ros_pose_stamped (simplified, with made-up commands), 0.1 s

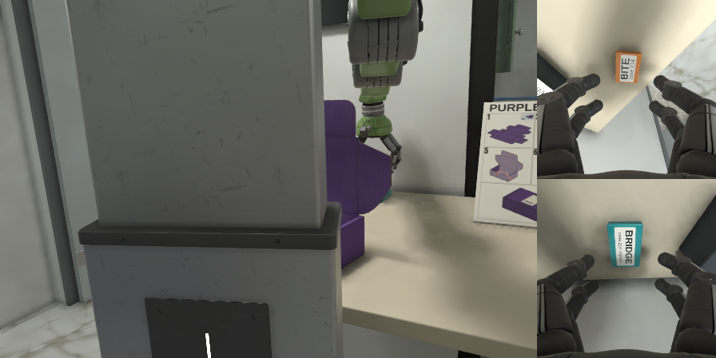R 676 -203 96, 14 -5 -99, 33 95 0, 75, tips 18 -46 147, 18 46 147, -18 46 147, -18 -46 147. L 633 142 93, 13 4 -99, -29 96 0, 63, tips 18 40 147, 18 -39 147, -18 -39 146, -18 39 147. Base. Camera -562 -164 352, 95 21 -22, 20 -98 -6
right_pose: {position: {x: 0.6761, y: -0.2033, z: 0.0961}, orientation: {x: 0.165, y: 0.984, z: -0.013, w: 0.071}}
right_gripper: {position: 0.0752}
right_thumb: {thumb_x: 0.0182, thumb_y: -0.0456, thumb_z: 0.1468}
right_index: {index_x: 0.0184, index_y: 0.0457, index_z: 0.1469}
right_middle: {middle_x: -0.0184, middle_y: 0.0456, middle_z: 0.1467}
right_ring: {ring_x: -0.0184, ring_y: -0.0455, ring_z: 0.1469}
left_pose: {position: {x: 0.6330, y: 0.1420, z: 0.0931}, orientation: {x: -0.147, y: 0.987, z: 0.012, w: 0.070}}
left_gripper: {position: 0.0630}
left_thumb: {thumb_x: 0.0184, thumb_y: 0.0397, thumb_z: 0.1468}
left_index: {index_x: 0.0184, index_y: -0.0393, index_z: 0.1467}
left_middle: {middle_x: -0.0184, middle_y: -0.0390, middle_z: 0.1465}
left_ring: {ring_x: -0.0184, ring_y: 0.0389, ring_z: 0.1466}
base: {forward: 0.0000, left: 0.0000, turn_left: 0.000}

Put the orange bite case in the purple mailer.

right_pose: {position: {x: 0.6773, y: -0.2046, z: 0.0852}, orientation: {x: 0.165, y: 0.984, z: -0.013, w: 0.071}}
right_gripper: {position: 0.0755}
right_thumb: {thumb_x: 0.0182, thumb_y: -0.0454, thumb_z: 0.1468}
right_index: {index_x: 0.0184, index_y: 0.0455, index_z: 0.1469}
right_middle: {middle_x: -0.0184, middle_y: 0.0455, middle_z: 0.1467}
right_ring: {ring_x: -0.0184, ring_y: -0.0454, ring_z: 0.1469}
left_pose: {position: {x: 0.6343, y: 0.1429, z: 0.0817}, orientation: {x: -0.141, y: 0.988, z: 0.012, w: 0.070}}
left_gripper: {position: 0.0634}
left_thumb: {thumb_x: 0.0184, thumb_y: 0.0399, thumb_z: 0.1469}
left_index: {index_x: 0.0184, index_y: -0.0388, index_z: 0.1464}
left_middle: {middle_x: -0.0184, middle_y: -0.0393, middle_z: 0.1466}
left_ring: {ring_x: -0.0184, ring_y: 0.0392, ring_z: 0.1467}
base: {forward: -0.0001, left: 0.0001, turn_left: 0.000}
